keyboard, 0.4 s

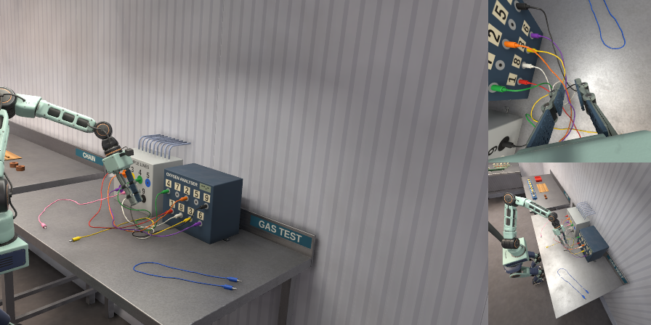R -368 578 1609, 47 87 -15, -30 0 -95, 26. Base. Camera 741, 2 24 97, 100 -8 0

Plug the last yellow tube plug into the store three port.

> a62 f23 s17 e37
